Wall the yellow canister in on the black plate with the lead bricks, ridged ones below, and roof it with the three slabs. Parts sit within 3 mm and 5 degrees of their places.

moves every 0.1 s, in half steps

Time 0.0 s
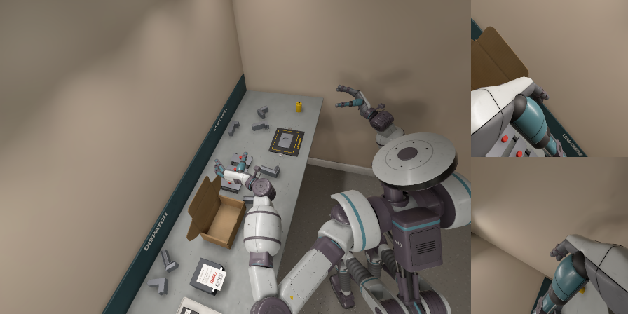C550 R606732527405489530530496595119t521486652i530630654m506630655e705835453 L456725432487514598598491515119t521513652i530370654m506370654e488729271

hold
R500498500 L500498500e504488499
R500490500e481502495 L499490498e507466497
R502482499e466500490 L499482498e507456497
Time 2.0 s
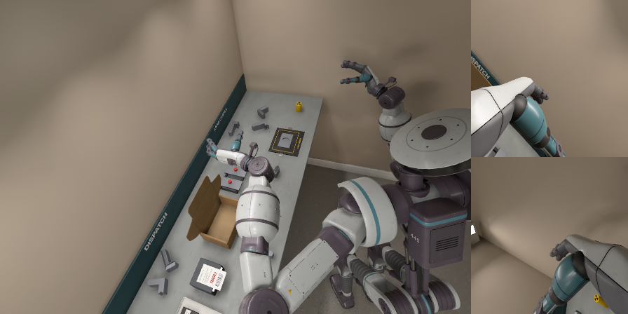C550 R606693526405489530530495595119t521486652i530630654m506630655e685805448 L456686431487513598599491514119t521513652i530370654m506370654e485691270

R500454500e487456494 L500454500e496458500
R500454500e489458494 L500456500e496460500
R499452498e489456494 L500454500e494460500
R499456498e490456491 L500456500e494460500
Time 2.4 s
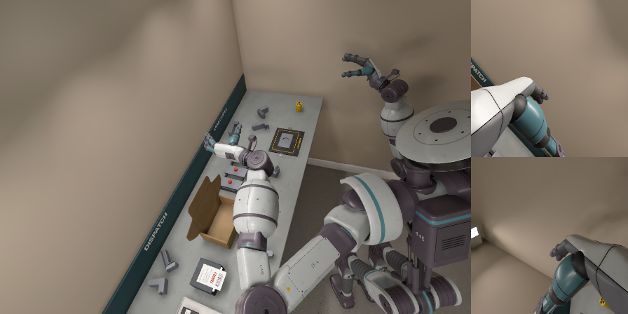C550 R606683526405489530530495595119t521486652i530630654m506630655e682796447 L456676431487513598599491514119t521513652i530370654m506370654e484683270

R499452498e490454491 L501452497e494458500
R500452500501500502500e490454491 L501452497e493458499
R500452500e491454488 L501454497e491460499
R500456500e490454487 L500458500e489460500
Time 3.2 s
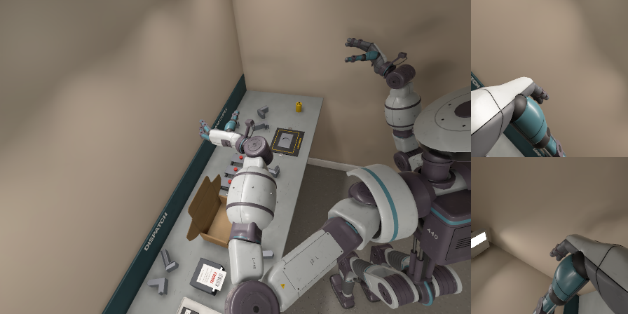C550 R606663526405488529530495595119t521486652i530630654m506630655e678776442 L457657431487512598599491514119t521513652i530370654m506370654e480666270

R500456500e492450480 L499456498e486460502
R500458500e493450477 L500458500e484462502
R500458500e490450476 L500458500e482462503
R498462501e490450474 L500460500e483462505
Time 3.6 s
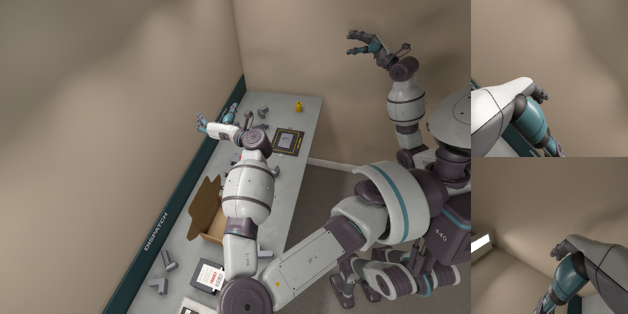C550 R606654526405488529530494595119t521486652i530630654m506630655e676766437 L456648430487512598599491514119t521513652i530370654m506370654e477657271

R498468501e493454471 L501466502e481466506
R499478503e495458465 L499476503498500501500e480472508
R500488504e492468469 L500484504e482478509
R500498506497500499500e487482479 L500492504497500499500e488482507
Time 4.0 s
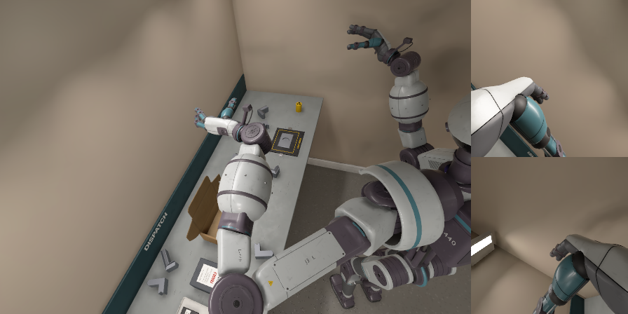C550 R606650526405488529530494595119t521486652i530630654m506630655e675757431 L456643431487512598599491514119t521514652i530370654m506370654e473651272

R499512507e487498488 L499504507e495486509
R500506504497502499500 L500502506497500499500
L501498502
hold
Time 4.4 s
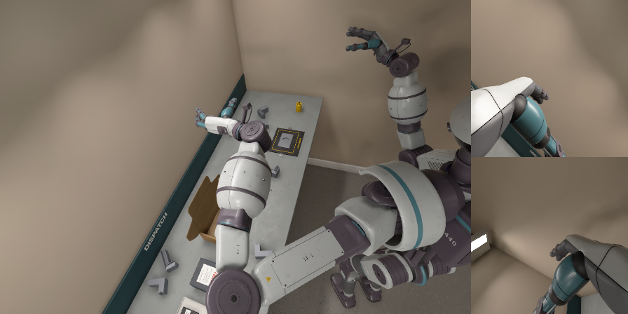C550 R606653527405489530531496595119t521486652i530630654m506630655e673757429 L456645432487515598598490514119t521513652i530370654m506370654e472650273

hold
hold
B502498508
B506493524
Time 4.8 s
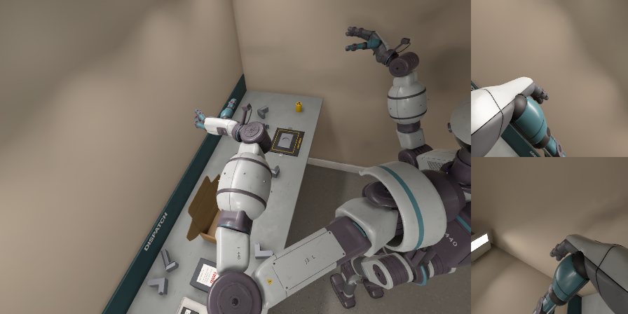C550 R604652527405490529530496595119t521486652i530630654m506630655e673757429 L455644430486514598598490516119t521514652i530370654m506370654e473650272

B511489543
B514485555
B516484559
B514485555
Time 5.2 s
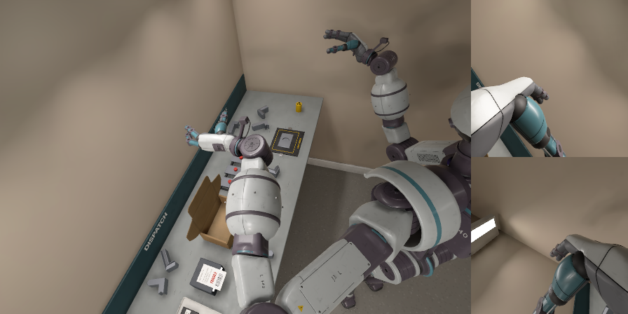C550 R580652528402489514514496599119t521486652i530630654m506630655e664757441 L448644409471514595595491531119t521514652i530370654m506370654e488650257

B511489542
B506494523
hold
hold
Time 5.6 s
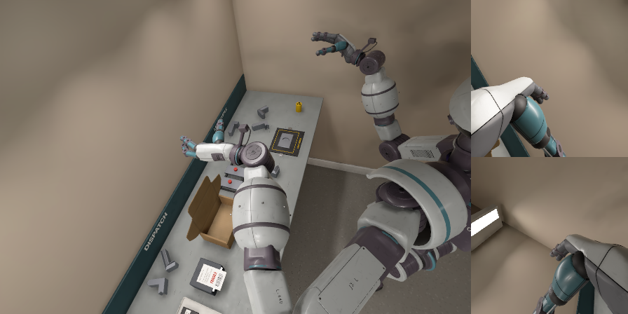C550 R570652528401489508508496600119t521486652i530630654m506630655e657757447 L446644401465514593593490537119t521514652i530370654m506370654e498650249

hold
hold
hold
hold
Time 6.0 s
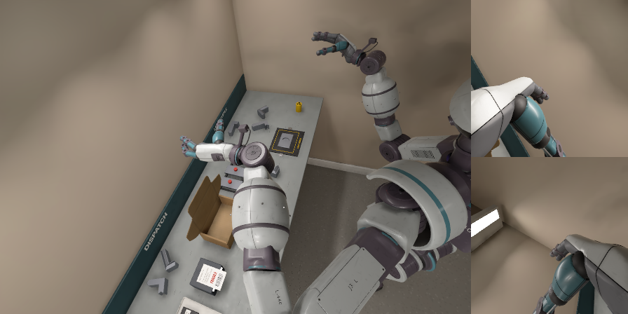C550 R570652527401489508509496600119t521486652i530630654m506630655e657757447 L446644401465514593593490536119t521514652i530370654m506370654e497650249

hold
hold
hold
hold
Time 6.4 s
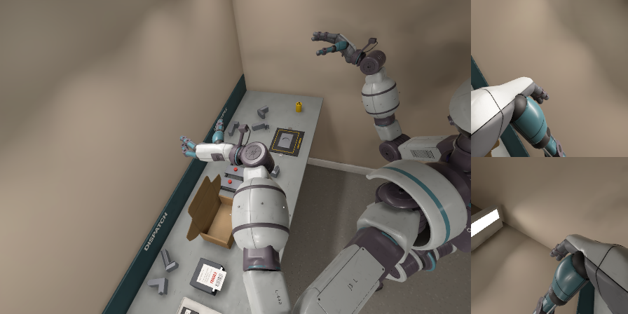C550 R570652527401489508508496600119t521486652i530630654m506630655e658757447 L446644401465514593593490536119t521514652i530370654m506370654e497650249

R500500500 L500500500
Ri501500500
Ri502500500m501500500
Ri503500500m502500500
Rm503500500
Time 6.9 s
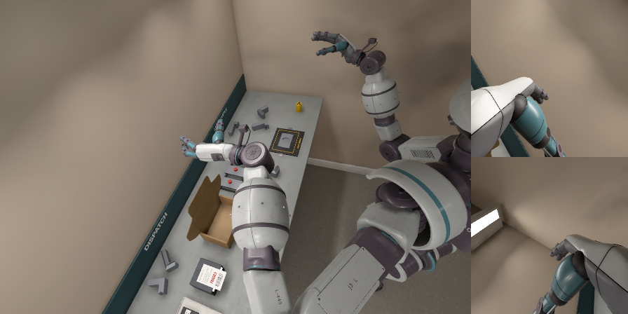C550 R570652527401489508508496600119t521486652i532629654m507630655e658757447 L446644401465514593593490536119t521514652i530370654m506370654e497650249

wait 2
Ri501500500
hold
R501506502t500502501i500495501m500498500e510500503
R503528512500502496500t500505501i500492501m500494500e550502512
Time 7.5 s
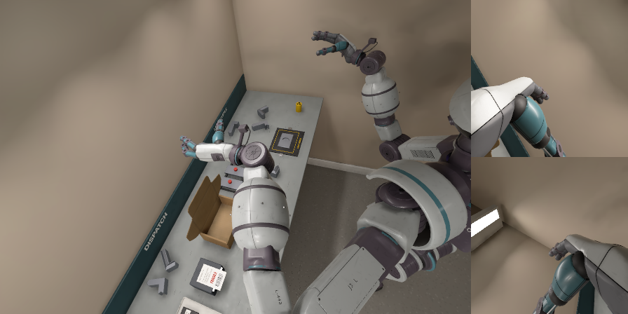C550 R570652527401489508508496600119t521486652i534629654m509630655e658757447 L446644401465514593593490536119t521514652i530370654m506370654e497650249

R505556524498504490500t500508501i500490500m500491500e593500521
R510580535497506486500t500511501i500490500m500490500e598502514
R512594540497506482500t500512501i500490500m500489500e571508500
R510602541496508480500i500489500m500489500e539516484
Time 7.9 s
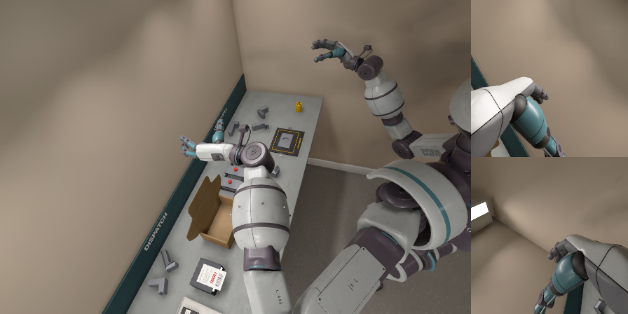C550 R571668534401499512512496599098t522498654i533615655m509618654e675758450 L446644401465514593593491536119t521514652i530370654m506370654e497650249

R505602539496508478500i500489500m500489500e516520476
R503600540496508478500t500501498i500489500m500489500
R506602541494508479500t500504499i500495500m500489500
R509604544494508481500t500508499i500495500m500495500
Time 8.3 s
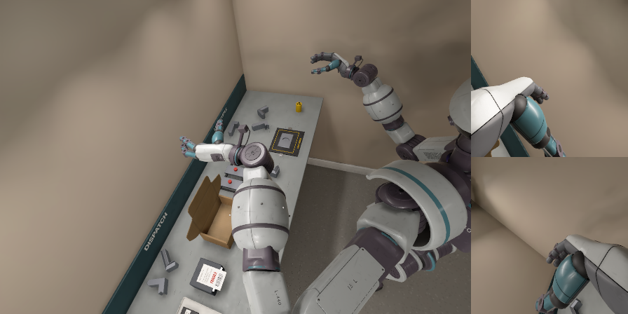C550 R572690542403514517517497599079t522504654i533602655m509604655e679762445 L445644400465514593593490536119t521514652i530370654m506370654e497650249

R511604543494508481500t500510500m500495500
R508604542494508479500t500505500i500499500m500499500e517506493
R506600541494508479500t500508500i500495500m500493499e514504497
R504602542494508479500t500501500i500499500m500499500e507502497
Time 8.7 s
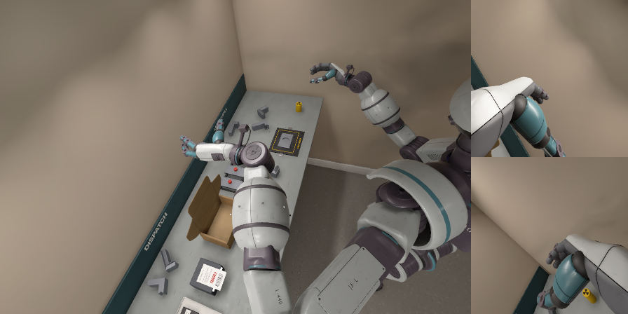C550 R574712552407529521522498598066t522513653i533599655m509600654e682763444 L446644401465514593593490536119t521514652i530370654m506370654e497650249

R506604543494510479500t500503500e503504497
R508602542494510479500t500502500
R506604543492508480500
R506600543493508481500
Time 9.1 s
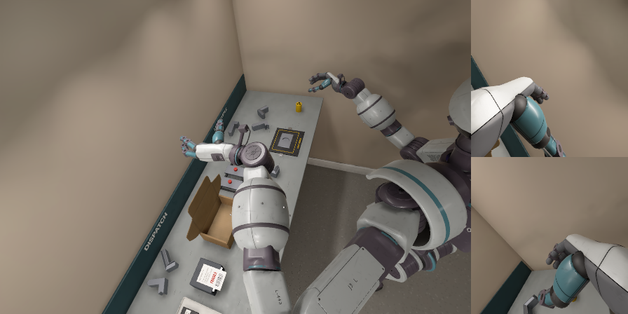C550 R576732559413542525527499596063t522516653i533599655m509599654e682764443 L446644401465514593593490536119t521514652i530370654m506370654e497650249

R506600543494508479500e488496503
R506604541492510480500e487494505
R504600542492510480500 L500500500
R503598540493508481500
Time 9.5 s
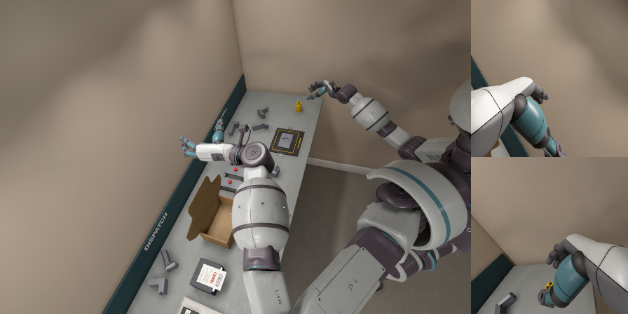C550 R577754569421555527532500595062t522517653i533599655m509599655e680763444 L446644401465514593593490536119t521514652i530370654m506370654e497650249

R504588537493506483500
R506572530496506489500
R504552522497504493500
R502528510
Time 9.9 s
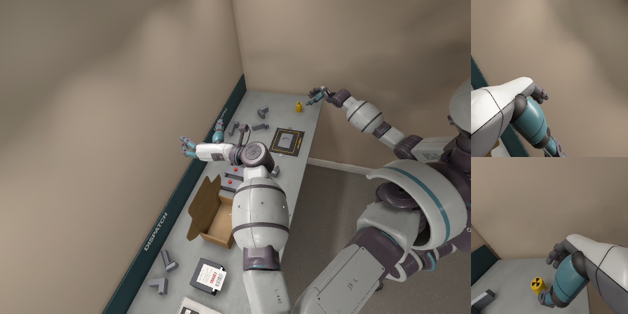C550 R578772576428563528536500593062t522517653i533599655m509599655e675761446 L446644401465514593593490536119t521514652i530370654m506370654e497650249

hold
hold
hold
hold
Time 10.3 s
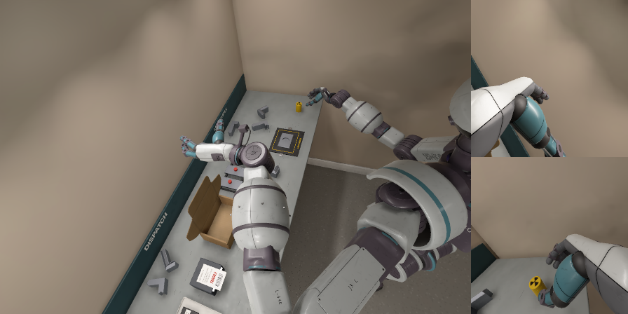C550 R579774576429564528536500593062t522517653i533599655m509599655e675761446 L446644401465514593593490536119t521514652i530370654m506370654e497650249

R496502501
R485508510e489490511
R469516519e486478525
R458532523e482474531
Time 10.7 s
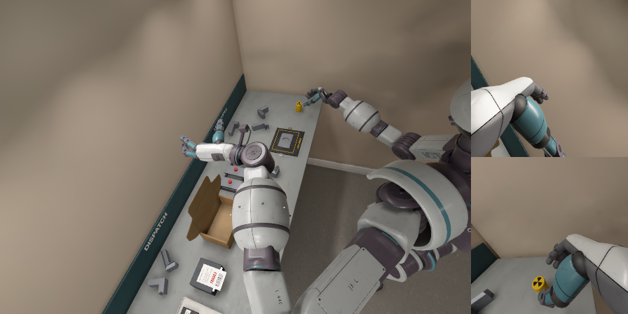C550 R574776579428564528536500593062t522517653i533599655m509599655e673759448 L446644400465514593593490536119t521514652i530370654m506370654e497650249

R458548523e470480521
R460554518e459486510
R465546516e457488506
R473540509e465490503
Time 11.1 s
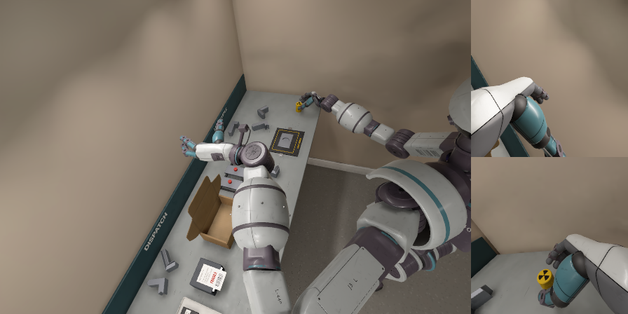C550 R566786583428564527536500593062t522517653i533599655m509599655e666755451 L446644401465514593593490537119t521514652i530370654m506370654e497650249

R481532506e473492502
R489514504502502499500e484494502
Re494498500
hold
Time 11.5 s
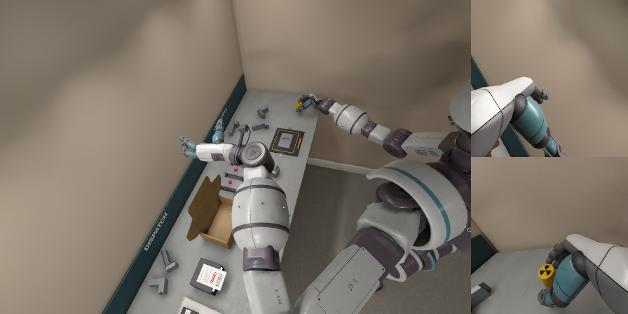C550 R564789583429564528537500593062t522517653i533599655m509599655e662754452 L446644401465514593593490536119t521514652i530370654m506370654e497650249

Rt500502500i500498500m500498500
Rt500505500i500495500m500495500
hold
Rt500505500i500495500m500495500
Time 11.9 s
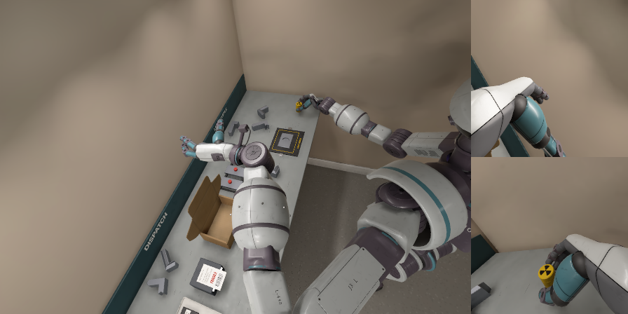C550 R564789583429564528537500593053t522521653i533594655m509595654e662754451 L446644401465514593593490536119t521514652i530370654m506370654e497650249

Rt500504500i500495500m500495500
Rt499504500i500495500m500495500
Rt499504500i500495500m500495500
Rt500504500i500495500m500495500
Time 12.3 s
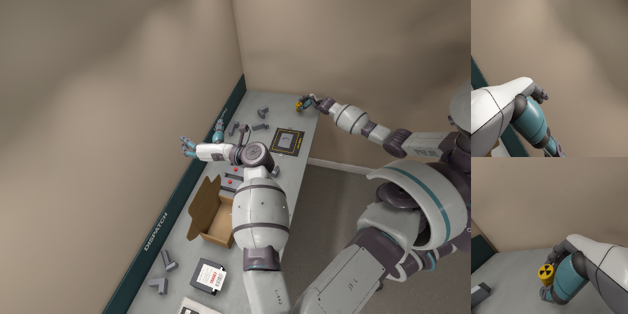C550 R564789583429564528537500593043t521525653i533588655m509589654e662754451 L446644401465514593593490536119t521514652i530370654m506370654e497650249

Rt500504500i500495500m500495500
Rt500504500i500495500m500495500
Rt500504500i501500500m500495500
Rt500505500i500501500m501500500
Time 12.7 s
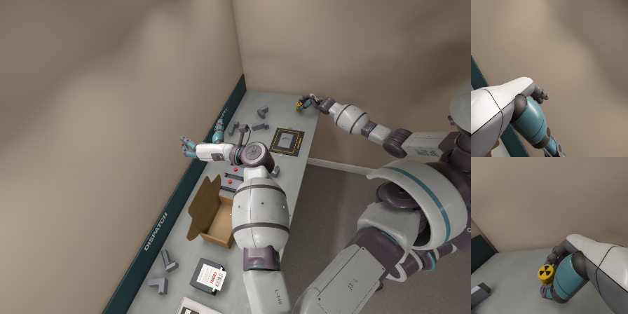C550 R564789584429564528537500593036t521528653i534585655m509585655e662754452 L446644401465514593593490536119t521514652i530370654m506370654e497650249

Rt501511498i499494499m500495498
Rt502523494i498487497m500489496
Rt503532489i498482495m499484493
R501498502t503531490m499484494
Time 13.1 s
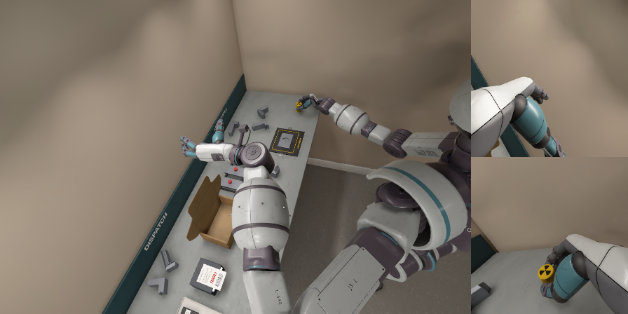C550 R564790583429564528537500593032t522531653i533584655m509584654e662754451 L446644401465514593593490536119t521514652i530370654m506370654e497650249

R501494502t503532490i498482495m499483494
R501490502
R500486500
hold
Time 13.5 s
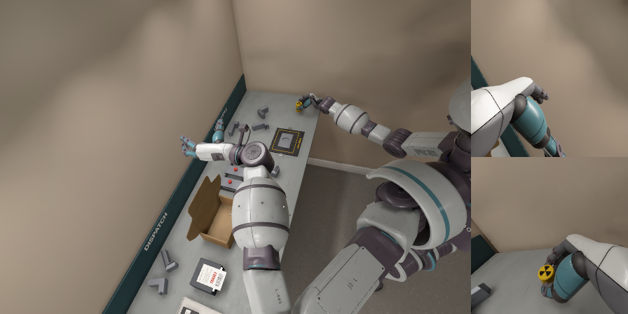C550 R564788584429564528537500593032t521530653i533583655m509583654e662754452 L446644401465514593593490536119t521514652i530370654m506370654e497650249

R499490498
hold
hold
R500486496
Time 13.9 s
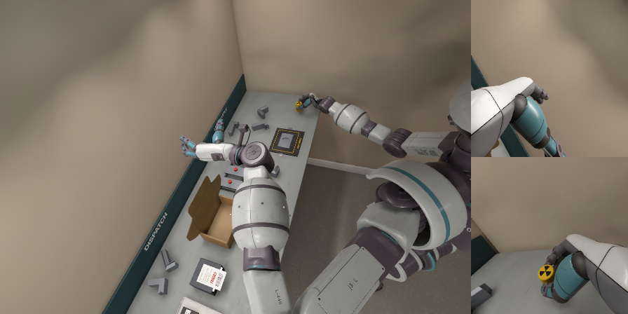C550 R564788584429564528537500593032t520530653i533583655m509583654e662754452 L446644401465514593593490536119t521514652i530370654m506370654e497650249

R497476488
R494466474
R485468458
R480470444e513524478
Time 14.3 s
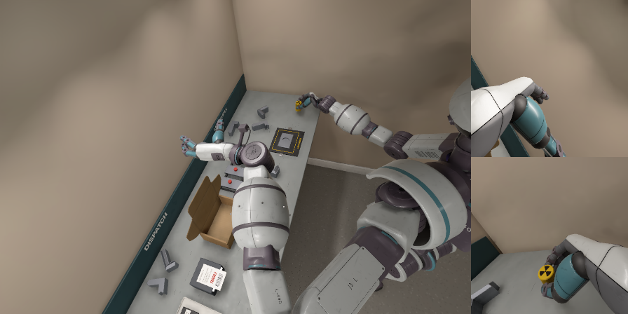C550 R562782578429565529537500593032t520530653i533583655m509583654e663756449 L446644401465514593593490536119t521514652i530370654m506370654e497650249

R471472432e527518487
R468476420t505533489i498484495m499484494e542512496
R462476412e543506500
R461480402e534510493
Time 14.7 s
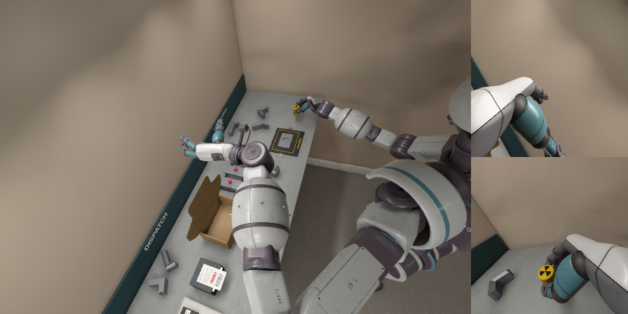C550 R555777561429564529537499593032t520531653i533583655m509583654e670760447 L446644401465514593593490536119t521514652i530370654m506370654e497650249

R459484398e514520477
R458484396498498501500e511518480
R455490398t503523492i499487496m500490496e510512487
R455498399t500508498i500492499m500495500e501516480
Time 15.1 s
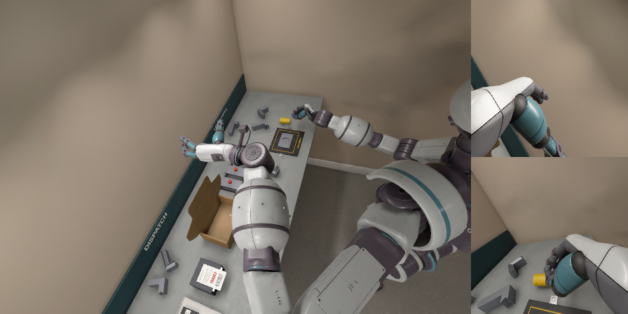C550 R547774539429564529537499593000t524557646i532570651m508567649e673763443 L446644400465514593593490536119t521514652i530370654m506370654e497650249

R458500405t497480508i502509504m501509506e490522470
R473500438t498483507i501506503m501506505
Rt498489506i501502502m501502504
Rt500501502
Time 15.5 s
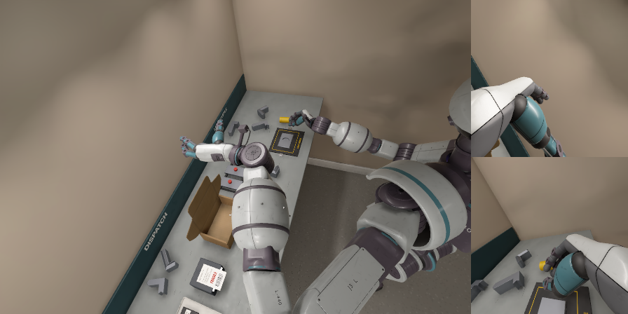C550 R542773528429564528537500593010t521542653i534575655m509572654e671766439 L446644400465514593593490536119t521514652i530370654m506370654e497650249

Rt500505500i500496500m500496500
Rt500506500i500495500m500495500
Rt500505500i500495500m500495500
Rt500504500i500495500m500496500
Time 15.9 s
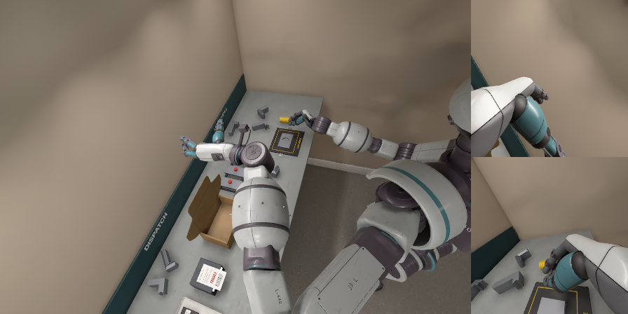C550 R542774529429564528537500593000t522549653i534569655m509566655e672766439 L446644401465514593593490536119t521514652i530370654m506370654e497650249

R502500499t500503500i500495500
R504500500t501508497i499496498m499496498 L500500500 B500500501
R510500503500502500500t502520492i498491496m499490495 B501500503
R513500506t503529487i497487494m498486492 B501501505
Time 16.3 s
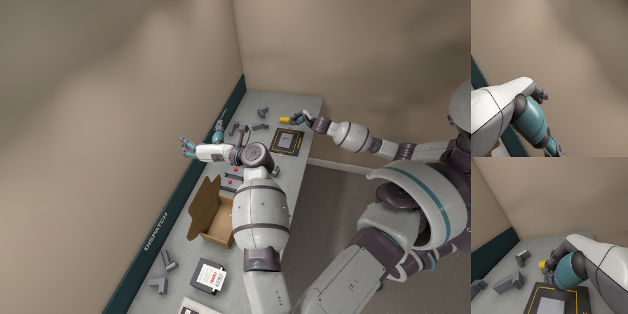C550 R543774529429564528537500593000t522554652i533565653m509563654e672766439 L445644400465514592592490537119t521514652i530370654m506370654e497650249

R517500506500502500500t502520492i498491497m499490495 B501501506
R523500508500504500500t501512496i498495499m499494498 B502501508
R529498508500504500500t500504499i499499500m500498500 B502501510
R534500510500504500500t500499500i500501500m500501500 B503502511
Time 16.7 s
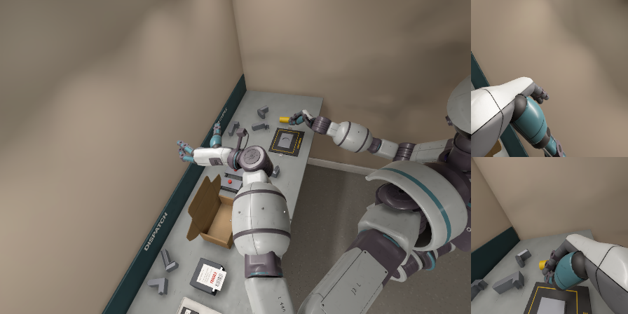C550 R543774529429564528536500593000t521553652i533566654m508563654e672767440 L443644396462514592592490539119t521514652i530370654m506370654e499650246

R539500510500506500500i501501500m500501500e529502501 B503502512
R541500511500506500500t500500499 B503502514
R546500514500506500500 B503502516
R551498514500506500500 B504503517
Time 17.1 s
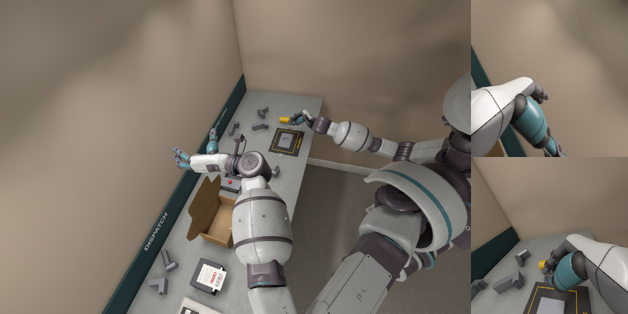C550 R543774529429564528537500593000t522552652i534567654m508564654e673768442 L440644390459514590590490542119t521514652i530370654m506370654e502650242

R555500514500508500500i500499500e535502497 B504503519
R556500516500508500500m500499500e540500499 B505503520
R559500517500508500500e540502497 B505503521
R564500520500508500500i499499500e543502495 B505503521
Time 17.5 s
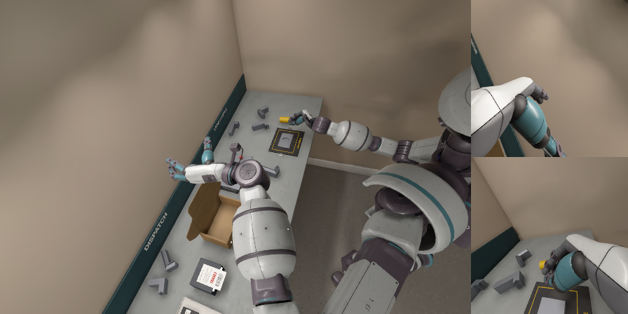C550 R542774529429564528536500593000t522552652i534566655m508564654e674768445 L436644378453514587587490548119t521514652i530370654m506370654e506650236

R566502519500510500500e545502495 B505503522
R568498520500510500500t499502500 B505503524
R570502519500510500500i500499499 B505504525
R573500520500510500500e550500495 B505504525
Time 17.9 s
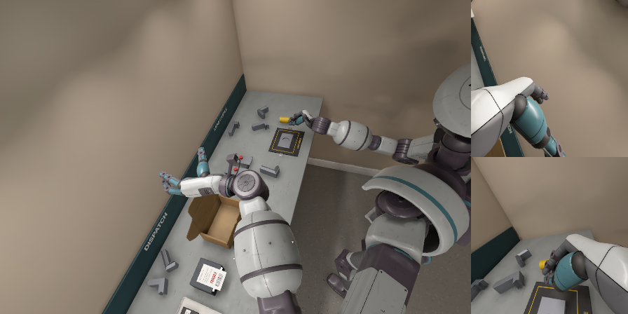C550 R542774528428564528536500593000t522552652i534566654m508564654e675769448 L432644366447514584584490554119t521514652i530370654m506370654e512650228

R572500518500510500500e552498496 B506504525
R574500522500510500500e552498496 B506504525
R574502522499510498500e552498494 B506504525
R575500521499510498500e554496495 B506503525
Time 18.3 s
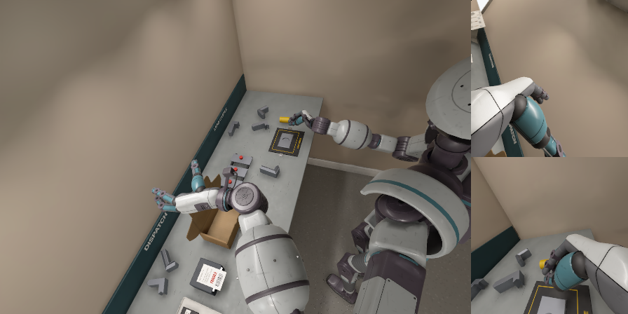C550 R542774528429564528536500593000t522552652i534566654m508564654e676768452 L429644353442514580579490560119t521514652i530370654m506370654e519650221

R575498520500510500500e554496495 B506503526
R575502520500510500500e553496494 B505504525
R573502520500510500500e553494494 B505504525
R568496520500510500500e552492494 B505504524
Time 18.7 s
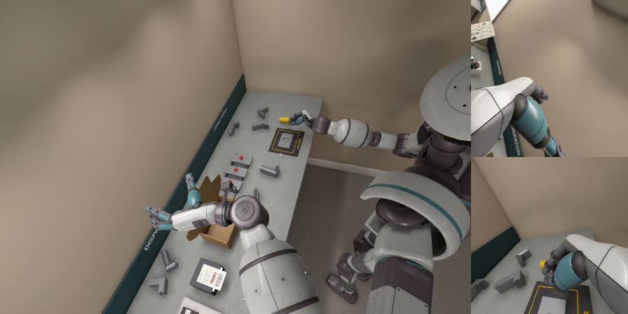C550 R542773528428564528536500593000t522552652i534566654m508564654e678767456 L427644339436514575575490566119t521514652i530370654m506370654e526650215

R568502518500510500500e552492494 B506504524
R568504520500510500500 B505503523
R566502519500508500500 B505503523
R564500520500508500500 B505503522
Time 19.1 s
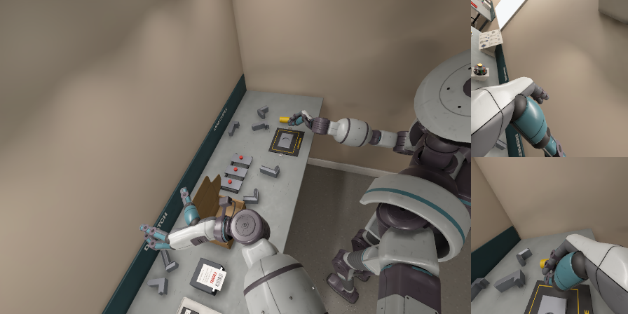C550 R541774528428564527536500593000t522552652i534566654m508564654e679766460 L426644326431514571570490571119t521514652i530370654m506370654e533650209

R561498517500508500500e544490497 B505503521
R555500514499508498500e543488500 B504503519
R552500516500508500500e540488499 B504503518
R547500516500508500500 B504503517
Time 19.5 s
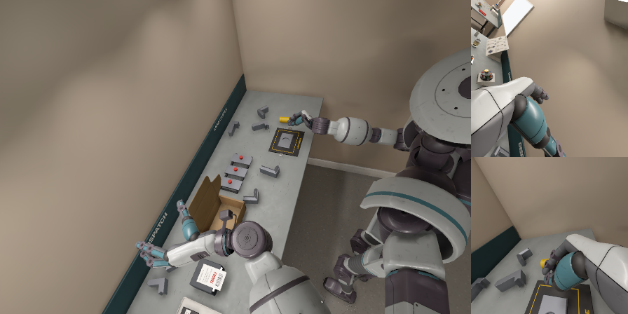C550 R541774528428564527536500593000t522552652i534566654m508564654e680763463 L426644316427514567566490574119t521514652i530370654m506370654e540650204

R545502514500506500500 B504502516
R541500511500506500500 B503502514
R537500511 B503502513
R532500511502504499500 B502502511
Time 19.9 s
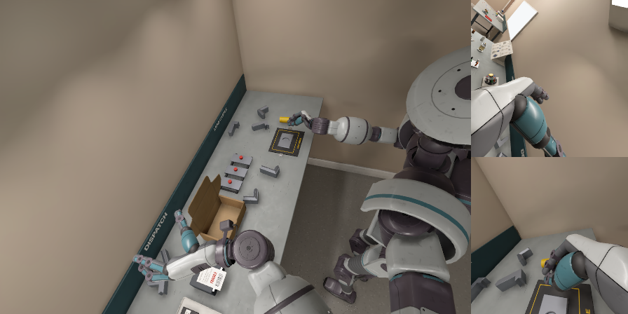C550 R541774528428564527536500593000t522552652i534566654m508564654e680762465 L426644309425514564563490577119t521514652i530370654m506370654e544650201

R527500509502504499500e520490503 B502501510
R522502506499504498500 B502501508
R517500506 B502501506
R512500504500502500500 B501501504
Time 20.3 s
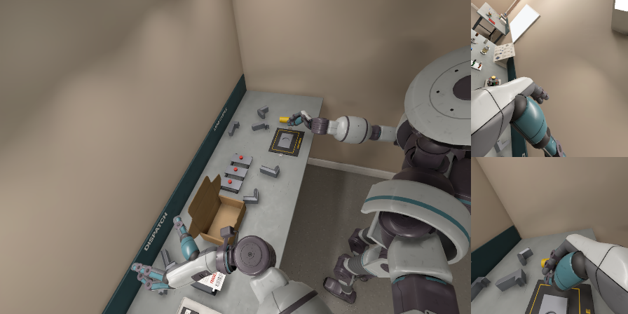C550 R540774528429565527535500594000t522552652i534566654m508564654e680760467 L426644304423514562561490578119t521514652i530370654m506370654e547650200

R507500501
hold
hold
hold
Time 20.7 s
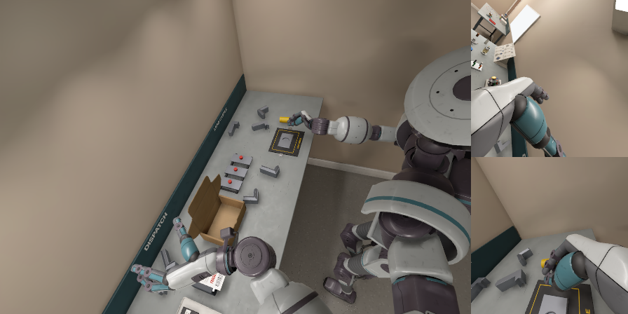C550 R541774528429564528536500593000t522552652i534566654m508564654e680760467 L426644303423514562561490579119t521514652i530370654m506370654e547650200

hold
hold
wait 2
R507504523498502494500t499500500i499500500m501500500
R513510549495504487500t499489501i501510501m501511501
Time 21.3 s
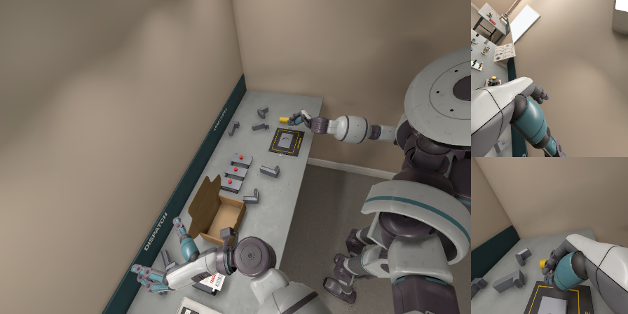C550 R541774529430565528536500593000t522552652i534566654m508564654e680760467 L426644303423514562561490579119t521514652i530370654m506370654e547650200

R518514572493506481500t499476502i501522502m501524501e486474540
R521518580489506478500t500468501i500527501m500528501e480470547
R522518582488506477500t501474500i499519500m500519500e477470546
R521516574489506478500i499514499m500515499e474476538
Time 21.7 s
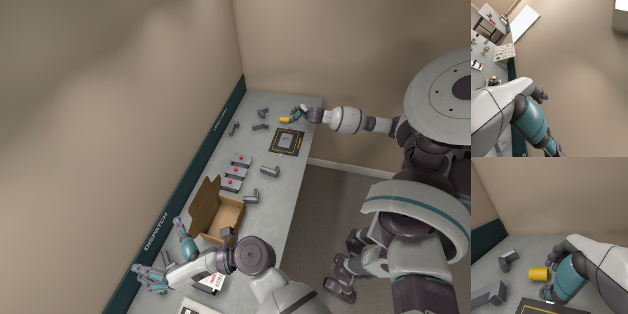C550 R546778545441577525540500592048t521523654i534592655m509591655e676755476 L426644304423514562561490579119t521514652i530370654m506370654e547650200

R516512562494504485500t500494499e479480528
R514510546496504491500e488486518
R508504525
R503502507
